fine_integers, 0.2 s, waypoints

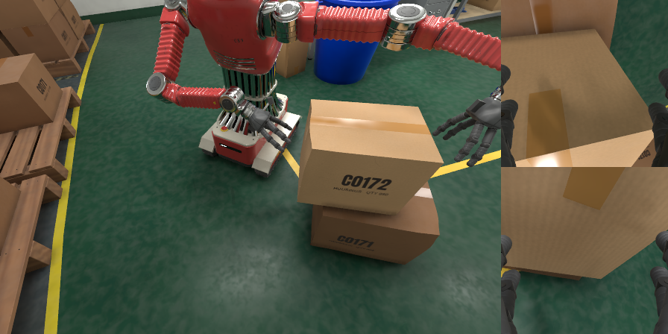R 406 361 512, -6 87 -48, 88 28 39, 126, tips 19 -73 147, 18 72 147, -18 74 147, -18 -74 147. L 295 852 580, 29 -22 -93, 94 27 23, 126, tips 18 74 146, 18 -74 146, -18 -74 147, -18 74 147. Camera 1006 562 1092, -55 -33 -77, -47 88 -4
40613,36117,51183,-11424,-20032,-11326,12610,1865,-7308,14702,1842,7210,14722,-1842,7368,14672,-1842,-7370,14671,29492,85223,58000,17056,21776,123,12610,1850,7428,14632,1842,-7409,14625,-1842,-7439,14663,-1842,7356,14679

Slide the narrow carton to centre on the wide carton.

40241,35197,51536,-11419,-20038,-11310,12610,1885,-7364,14718,1842,7412,14680,-1842,7362,14675,-1842,-7362,14675,32643,83160,61827,17457,22324,-683,12610,1842,7400,14657,1842,-7413,14621,-1842,-7401,14685,-1842,7358,14654
